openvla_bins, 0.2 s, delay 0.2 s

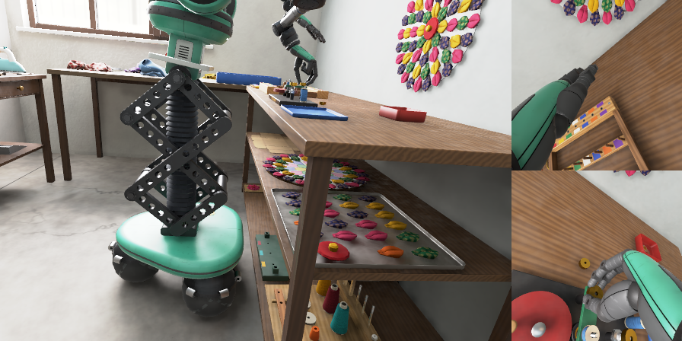R 191 -356 1219, -8 94 32, 98 13 -13, 14, tips 20 33 124, 23 60 124, 5 65 125, -10 43 56, -22 42 51. L 223 -610 1455, -9 95 31, -99 -6 -10, 29, tips 56 -104 74, 27 -143 97, 5 -153 102, -18 -145 97, -39 -121 88. Base. Camera 916, 9 -95 -31

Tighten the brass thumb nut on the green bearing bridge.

128 128 128 127 147 134 0 123 130 127 128 126 127 128 128 129 128 128 128 128 128 128 128 128 128 128 128 128 79 128 128 128 128 128 128 128 128 128 128 128 128 128 128 128 128 128 128
